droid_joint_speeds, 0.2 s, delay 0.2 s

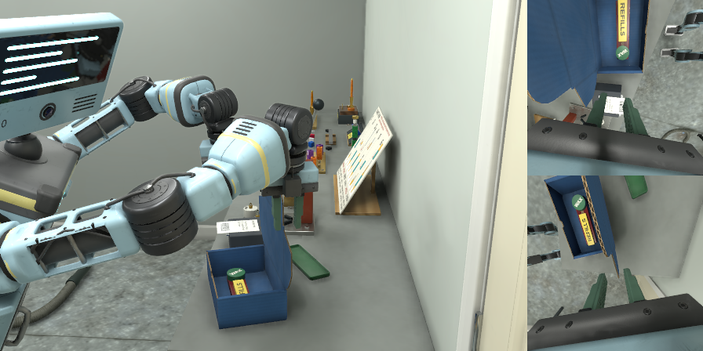R joints 131 18 -83 56 -81 104 -50, 623 -149 246, 0 8 -100, 100 0 0, 30. L joints 146 23 -103 86 -71 91 -45, 544 114 237, 11 7 -99, -96 26 -9, 30. Torso joints 405. Base. Camera 391 -1127 687, 18 93 -32, 98 -19 -2

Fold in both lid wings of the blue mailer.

[0.00, 0.00, 0.00, 0.02, 0.00, 0.00, 0.01, 0.73, -0.26, -0.41, 0.02, -1.12, 0.12, 0.15, -0.16, 0.73, 0.000, 0.000, 0.000, 0.00]
